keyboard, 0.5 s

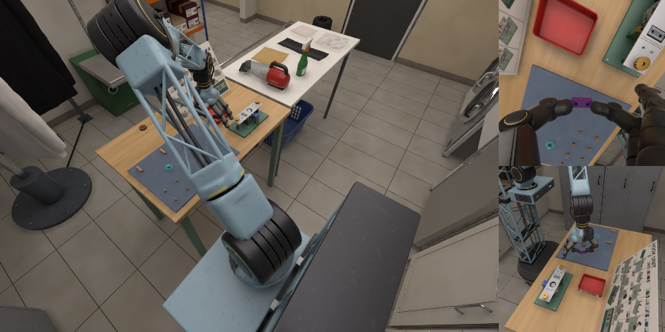R -194 742 846, 0 100 0, 96 0 -29, 28, tips 0 -27 158, 30 100 173, 0 24 160, -30 100 174. Base. Camera 863, 0 81 59, 100 0 0

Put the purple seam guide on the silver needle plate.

> d121 f6 w46 e18 x15
